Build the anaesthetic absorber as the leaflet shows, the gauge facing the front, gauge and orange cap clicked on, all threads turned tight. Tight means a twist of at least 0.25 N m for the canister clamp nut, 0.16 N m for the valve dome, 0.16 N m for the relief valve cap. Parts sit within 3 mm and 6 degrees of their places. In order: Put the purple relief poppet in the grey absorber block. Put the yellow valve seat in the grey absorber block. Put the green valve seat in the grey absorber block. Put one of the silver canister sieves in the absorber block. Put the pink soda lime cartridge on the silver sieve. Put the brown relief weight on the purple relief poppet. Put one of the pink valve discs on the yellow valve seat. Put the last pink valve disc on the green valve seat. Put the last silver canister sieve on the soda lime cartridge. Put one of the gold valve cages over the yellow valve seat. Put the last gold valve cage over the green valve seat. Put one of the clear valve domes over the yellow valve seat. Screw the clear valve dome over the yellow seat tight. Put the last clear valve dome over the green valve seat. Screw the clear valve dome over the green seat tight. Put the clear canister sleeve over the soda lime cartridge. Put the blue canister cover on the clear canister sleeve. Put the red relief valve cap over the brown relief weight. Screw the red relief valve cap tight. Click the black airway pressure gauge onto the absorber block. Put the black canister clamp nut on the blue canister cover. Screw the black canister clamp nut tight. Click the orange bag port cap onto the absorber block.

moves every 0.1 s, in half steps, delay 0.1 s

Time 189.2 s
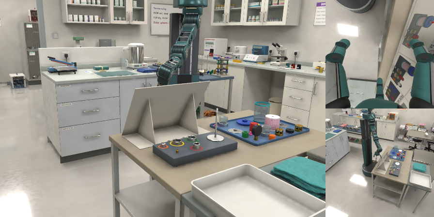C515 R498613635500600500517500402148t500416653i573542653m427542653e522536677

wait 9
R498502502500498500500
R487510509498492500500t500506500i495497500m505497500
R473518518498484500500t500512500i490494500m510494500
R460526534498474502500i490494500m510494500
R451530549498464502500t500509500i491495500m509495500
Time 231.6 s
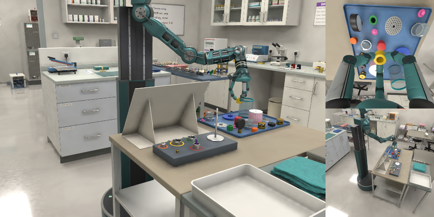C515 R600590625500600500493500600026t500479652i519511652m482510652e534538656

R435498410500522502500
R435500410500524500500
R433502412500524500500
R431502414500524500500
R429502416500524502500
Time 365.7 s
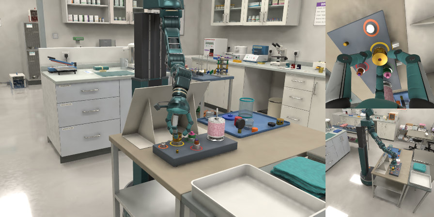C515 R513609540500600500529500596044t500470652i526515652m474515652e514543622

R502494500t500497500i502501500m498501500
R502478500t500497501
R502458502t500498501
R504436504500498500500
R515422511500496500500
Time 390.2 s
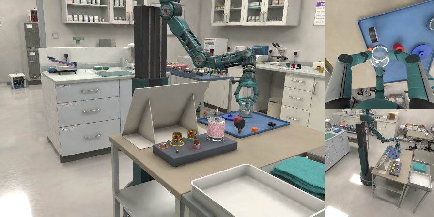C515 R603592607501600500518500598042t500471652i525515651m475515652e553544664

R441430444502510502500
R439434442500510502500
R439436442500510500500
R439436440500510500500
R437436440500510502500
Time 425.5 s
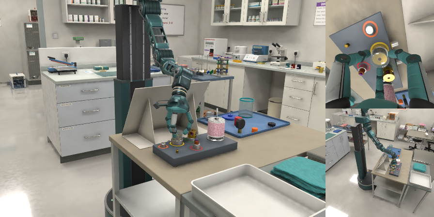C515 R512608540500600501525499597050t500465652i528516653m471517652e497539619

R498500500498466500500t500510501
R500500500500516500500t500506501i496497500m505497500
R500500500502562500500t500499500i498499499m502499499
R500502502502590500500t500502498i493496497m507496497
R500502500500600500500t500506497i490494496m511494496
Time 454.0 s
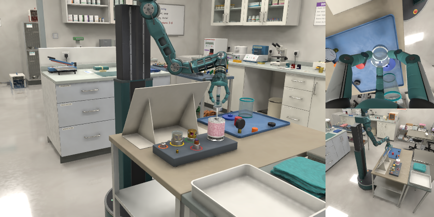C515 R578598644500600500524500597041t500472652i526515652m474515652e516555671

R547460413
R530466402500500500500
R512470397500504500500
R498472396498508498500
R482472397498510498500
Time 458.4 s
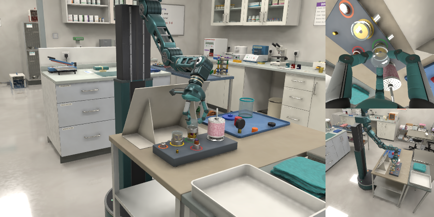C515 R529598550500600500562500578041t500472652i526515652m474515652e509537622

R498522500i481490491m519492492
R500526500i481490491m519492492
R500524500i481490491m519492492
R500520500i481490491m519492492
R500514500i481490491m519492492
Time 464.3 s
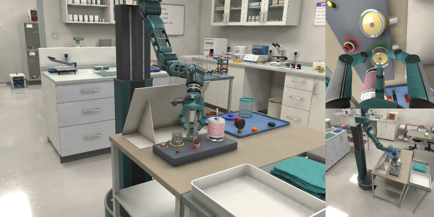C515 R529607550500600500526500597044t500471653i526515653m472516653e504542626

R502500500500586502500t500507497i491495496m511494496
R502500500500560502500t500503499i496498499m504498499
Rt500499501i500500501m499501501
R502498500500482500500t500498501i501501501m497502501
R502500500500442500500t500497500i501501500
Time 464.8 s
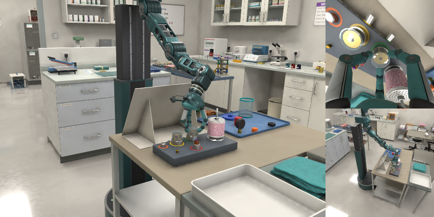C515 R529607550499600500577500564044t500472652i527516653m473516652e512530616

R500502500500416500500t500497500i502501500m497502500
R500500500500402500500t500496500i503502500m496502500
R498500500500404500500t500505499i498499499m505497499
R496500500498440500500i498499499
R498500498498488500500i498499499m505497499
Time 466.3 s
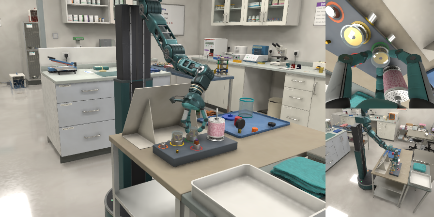C515 R529607550500600500566500575047t500470652i529517653m472516652e510534619

R498500500500398498500t500502500i499499500m502499500
R498500500498428500500t500505500i496498500m504497500
R498500498498472500500
R500502500500530500500t500505500i496498500m501500500
R500502502502580500500t500501500i499500500m502499500
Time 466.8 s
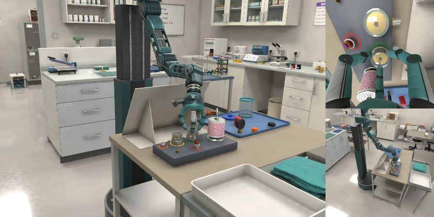C515 R529607550500600499507501600045t500471653i527516652m472516653e502544627

R500500500500596500500t500504499i496498499m507496498
R500500500500588500500t500508497i491495497m511494496
R500500500500576502500t500507497i492495497m509495496
R502500500500548502500t500502499i497499499m502499499
R502500500500514500500t500498500i501501500m498501500
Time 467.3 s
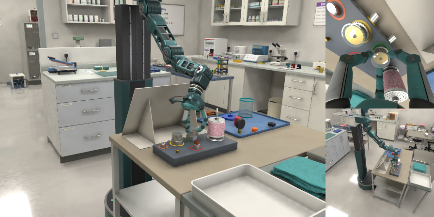C515 R529607550500600500572500570043t500473652i527515652m473515652e511532618

R502498500500468500500t500497501m497502501
R500500500500432500500i502501500
R500500500500412500500t500497500i502501500m497502500
R500500500500400500500t500493500i505503500m496502500
R498500500498412500500t500505499i496498500m505497499
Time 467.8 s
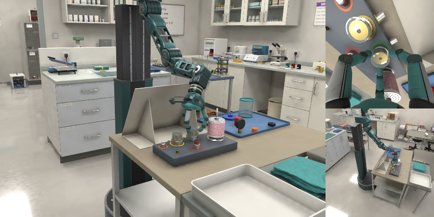C515 R529607550500600500545500589049t500469653i529517652m471517653e507539623

R496500500498452500500m505497500
R498500500500506500500t500506500i491495500m505497500
R500500500502562500500t500501500i496497500m501500500
R500502500500592500500t500503499i498499499m503498499
R502502500498592500500t500507497i494497497m508496497
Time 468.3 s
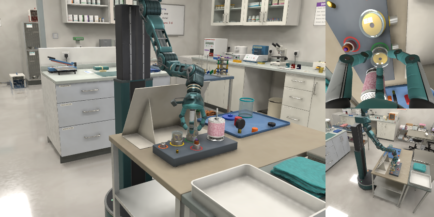C515 R529607550500600500526500597044t500471653i526515653m472516653e505542626

R502500498500584500500t500510497i490494496m512493496
R500500498500562500500t500510496i488493495m512493495
R502498500500530502500t500509497m511493496
R502498500
hold
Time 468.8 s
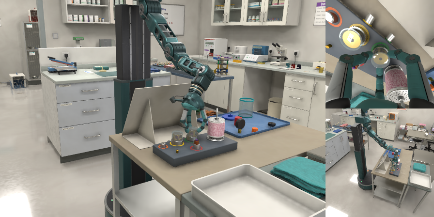C515 R529607550500600500577500564042t500473652i526515652m474515652e512530616

hold
Rt500504499i495497499m505497499
Rt500499500i500500501m500500501
R502498498500478500500i501501500m499501500
R502500498500444500500t500498500m499501500
R498502502500420500500t500498500i501501499m498501499
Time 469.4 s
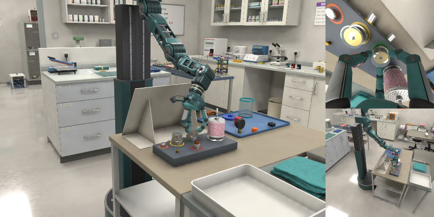C515 R529607550499600500573501568045t500471653i528516653m473516653e512531617

R498502502500404500500t500497499i502501499m497502499
R498500500500402500500t500503500i499500500m503498500
R498500498500436500500t500505500i500500501
R498500500500482500500t500504500i500500501
R498502502500540500500t500501499i498499499m502499499
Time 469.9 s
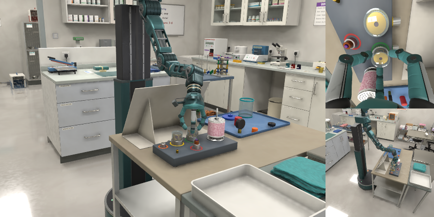C515 R529607550500600500508501600046t500471653i529517653m472516653e503544627

R500502502500584500500t500503498i494496497m506496497
R500502500500596500500t500507497i490494496m510494496
R498500500500588500500t500509497i490494496m511494496
R500498500500572500500t500506498i494496498m506496498
R500498500500540502500t500501500i499499500m501499500
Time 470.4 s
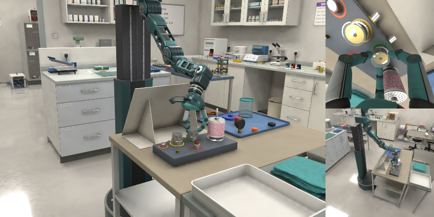C515 R529608550500600500570500572043t500472652i527516652m474515652e510535620

R500498500500504502500t500498500i501501500m499501500
R500498500500460500500t500498500i502501500m498501500
R500500500500428498500t500497500i502501500m498501500
R498500500500408500500t500497500i502501500m497502500
R498500500500398500500t500499500i501500500m500500501
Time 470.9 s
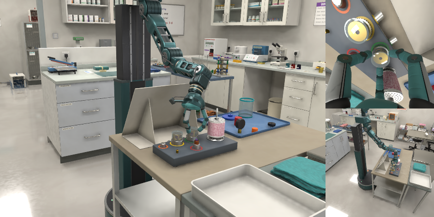C515 R529607550500600500557500582048t500469652i529517652m472516652e509537621

R498500500498420500500t500504500i495497500m504498500
R500500500498462500500t500504500i492495500m504498500
R500502500500518500500t500504501i495497501m502499500
R500502500502572500500t500501500i499500500m502499499
R500500500500594500500t500504499i496498498m507496498
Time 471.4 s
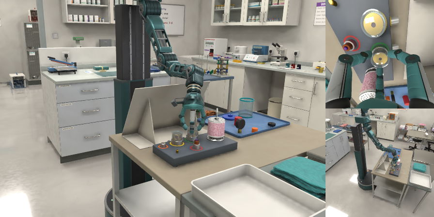C515 R529607550500600500521500598045t500471653i527515653m472516653e503544627

R500500500500590500500t500507497i492495496m511494496
R502500498500580500500i491495496
R500500498500554500500t500502499i497498499m504498499
Rt500499501i501500501m499501501
R500498498500476500500t500498501i501501501m498501501
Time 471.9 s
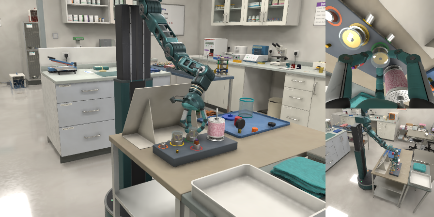C515 R529608550500600500577500564044t500471652i527516652m473515652e512530617

R502500500500438500500t500497500i502501500m497502500
R500502500500416500500t500497500i502501500m497502500
R500500500500400500500t500495500i504502500m496503500
R498498500498406500500t500505500i495497500m505497500
R498500500498444500500i495497500m505497500
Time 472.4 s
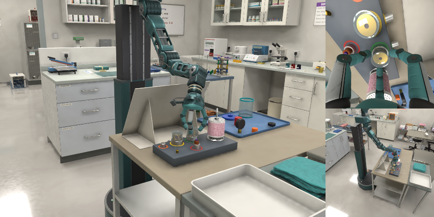C515 R529607550499600500522500598053t500467653i531518653m469518653e505541625

R498500500500494500500t500506500
R500502500500552500500t500501499i498499499m502499499
R500502500500590500500t500504498i494497497m507496497
R500500500500594500500t500508497i490494496m511494496
R500500498500584500500t500510496i488493495m513493495
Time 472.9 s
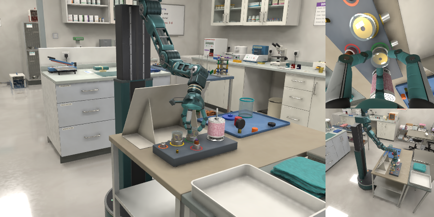C515 R529607550500600500540500592044t500471652i527515653m473516653e506540624

R500500498500566500500t500505498i493496498m507496498
R500498498500534502500t500499500i499500500m500500501
R502498498500494500500t500498500i501501500m498501500
R502500498500454500500t500497500i502501500m498501500
R500500500500428500500i502501500m497502500
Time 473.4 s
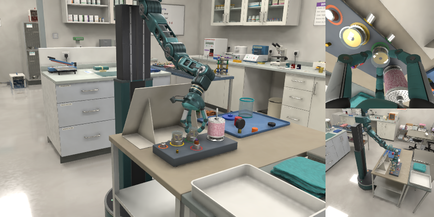C515 R529608550500600500572500570046t500470652i528516653m472516653e512530617

R498500502500410500500t500497500i502501500m497502500
R498500502500398498500t500500501i499499500m502499500
R498500498498422498500t500504501i495497500m505497500
R500500498498466500500
R500502500500524500500t500506500i495497500m501499500
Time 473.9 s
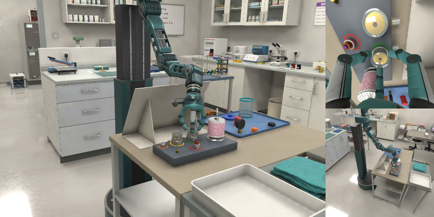C515 R529607550500600499507501600046t500470653i527516653m472516653e503544627

R500502500500576500500t500503498i496498498m505497498
R500502500500596500500t500506497i492495496m509495496
R502500500500590502500t500508496i489494495m513493495
R502500498500578502500t500507498i490495497m510494497
R500498498500550500500t500502499i497498499m503498499
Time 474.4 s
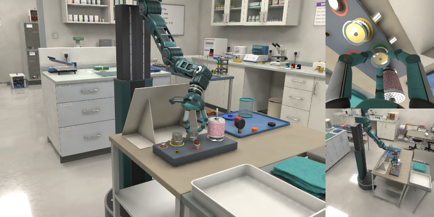C515 R529608550500600500566500575043t500472652i526515652m474515652e509536621

R500498500500518500500t500499501i500500501m499501501
R500498498500474500500t500498500i501501500m498501500
R500500498500438500500t500498500i502501500m497501500
R500500500500418500500t500497500i502501500m497502500
R500500502500402500500t500494500i504502500m495503500
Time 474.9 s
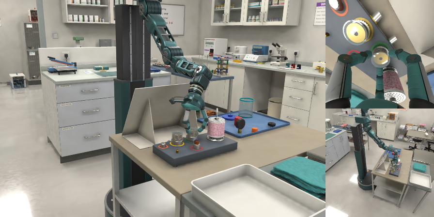C515 R529608550500600500555500583048t500469652i529517653m471516653e509536620

R498500500500406500500t500504500i496497500m504497500
R498500500498444500500m505497500
R498500500498496500500t500505500m505497500
R500502500500552500500i498499499m502499499
R500502500502588500500t500504499i494497498m506497498
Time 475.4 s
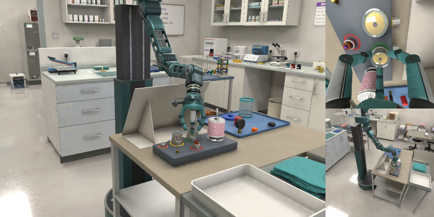C515 R529607550500600499515501599045t500471653i527515653m472516653e503544627

R500500500500594500500t500508497i491495496m510494496
R500500498500586502500t500509496i488493495m512493495
R500500498500566502500t500505498i494496498m506496498
R500498498500534500500t500499500i500500501m500500501
R502498498500496500500t500498501i501501501m498501501
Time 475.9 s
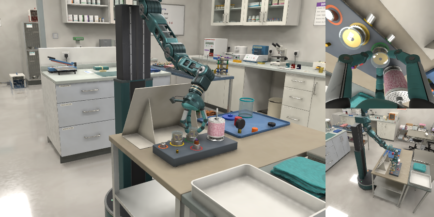C515 R529608550500600500576500565043t500472652i526515653m473515652e512531617

R500500498500454500500t500497501i502501500m498501500
R500500500500426500500t500497500i502501499m497502499
R498500502500410500500t500497500i502501499m497502500
R500500502500398500500t500501500i498499500m501499500
R498500500498422500500t500506500i495497500m504498500
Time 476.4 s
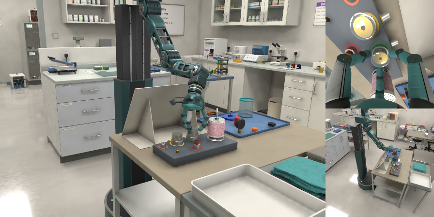C515 R529608550500600500531500595051t500467653i530517653m470517652e506540624

R498500498t500506500i495497500
R500502500500526500500t500505500i495497500m505497500
R500502500502576500500t500503499i496498499m504498499
R500502500500594500500t500506497i492496497m509495497
R502502500500586500500t500510496i488493495m512493495
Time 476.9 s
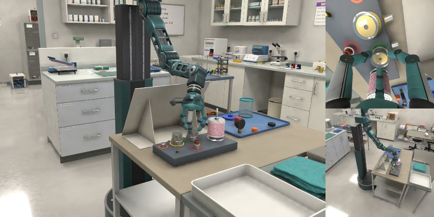C515 R529607550500600500540500592044t500471653i526515653m472516653e505542625

R502500498500578500500t500508497i490494496m510494496
R500500498500552502500t500503499i496498499m504498499
Rt500499501i501500501m499501501
R502498498500478500500t500498501i501501501m498501501
R502500498500440500500t500498500i502501500m498501500
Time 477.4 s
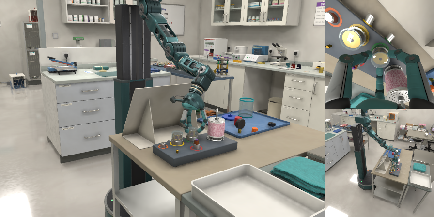C515 R529608550499600500576501565045t500471653i527516653m472516653e512529616

R500502500500418500500t500497500m497502500
R498500500500404500500t500495500i503502499m496503500
R498500500500404500500t500506500i495497499m504497500
R498500500498440500500t500507499
R498500500500478500500
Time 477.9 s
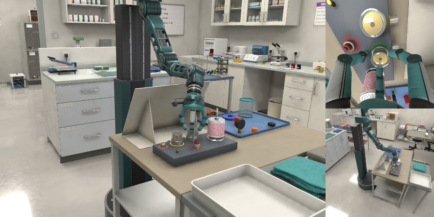C515 R529608550499600500510500600047t500470653i528516653m471517653e504543626

Rt500503499i498499499m502499499
Rt500506498i494497498m507496497
Rt500509497i490494496m511493496
Rt500511496i488493495m513493495
R500500500500510500500
R500500500500550500500
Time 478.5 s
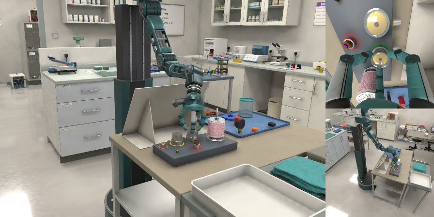C515 R529608550499600500506500600043t500472653i526515652m473516653e502544627

R500500500500586500500
R500500500500594500500
R502498500500584500500
R502498500500568500500t500507498i493496498m508495498
R502498498500540502500t500502500i498499500m502499500
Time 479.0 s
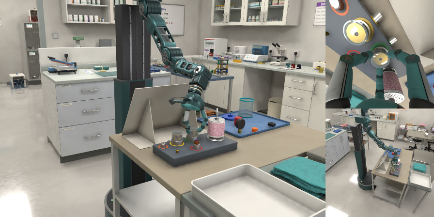C515 R529608550500600500559500580042t500473653i526515652m473516652e510535620

R502498498500504500500t500499500i501500500m499500500
R502500498500462500500t500498500i501500500m499501500
R502500500500430500500t500498499i501501499m498501499
R500500500500412500500t500498500i501501500m497502500
R498500500500400498500t500493500i504502500m496503500
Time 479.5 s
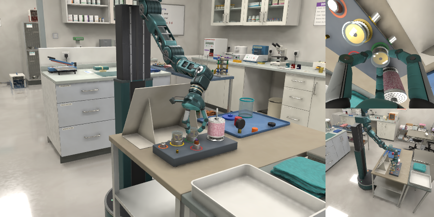C515 R529608550499600500564500577046t500470653i528516653m472516653e509536621

R498500500498416498500t500505500i496498500m504498500
R498500500498456500500
R500502500500512500500t500506500m505497500
R500502500502566500500t500501500i495497500m500500499
R500502500500592500500t500504498i496498498m505497498
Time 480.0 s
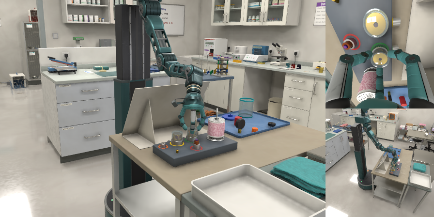C515 R529608550500600500512500599045t500471653i527515653m472516653e503544627

R502500500498590502500t500508497i492495497m509495497
R502500498500582500500t500511496i489494495m512493496
R502500498500558500500t500505499i495497499m505497499
R502498498500528500500t500499500i500500501m499501500
R502498498500486500500t500497500i501501500m498501500
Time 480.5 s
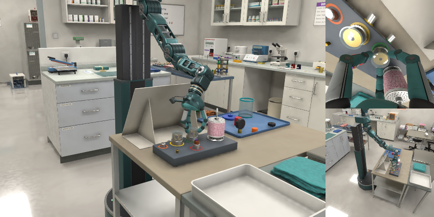C515 R529608550500600500575500566043t500473652i526515652m473516652e512530617

R502500498500446500500t500497500i501501500m497502500
R500502500500422500500t500497500i501501499m497502500
R498500502500408500500t500496500i502501500m496502500
R498500500500400500500t500503499i497498499m502499500
R498500500498430500500t500506500i495497500m508496500
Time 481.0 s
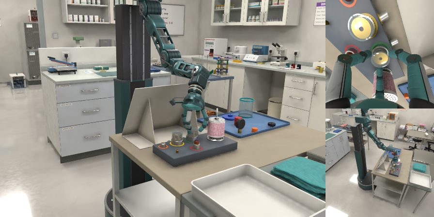C515 R529608550500600500536500593051t500468653i529517653m469518652e506541624

R498500498498478500500t500505500m509495500
R500502500500536500500t500501500i499500500m504498500
R500502500502582500500t500503498i496498498m503498498
R500502500500594500500t500507497i491495496m507496496
R500500500500586502500t500510497i488493495m511494496
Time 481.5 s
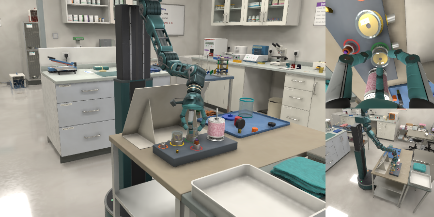C515 R529608550500600500535500594045t500471653i527515653m472516653e505541625

R500500498500574502500t500507498i491495497m508495498
R500498498500546500500t500502500i497498500m502499500
R502498500500512500500t500498500i501500500m499501500
R502500498500470500500t500497500i501501500m498501500
R500500500500436500500t500497500i502501500m498501500
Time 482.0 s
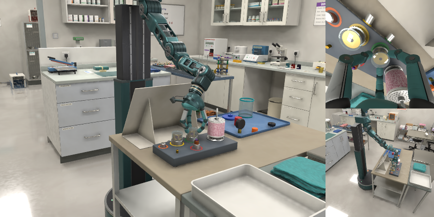C515 R529608550500600500576500564044t500471652i527516653m472516652e512529616

R498500500500414500500t500497500i502501500m497502500
R498500500500402500500t500496500i503502500m496502500
R500500500498410500500t500505500i495497499m504498500
R498500500498448500500t500505500
R498500500500500500500i495497499m509495500
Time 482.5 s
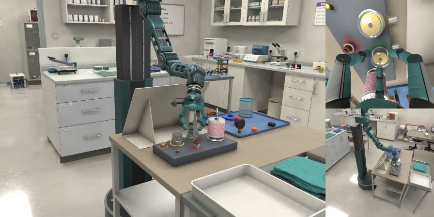C515 R529608550499600500521500598053t500467652i530517653m469518652e503543627

R500502500502558498500t500501500i499500500m501500500
R502502500500590500500t500504499i496498499m505497498
R500500500500592502500t500507497i491495497m508495496
R500500498500582502500t500509496i488493495m511493495
R500500498500564500500t500505498i494496498m506497498
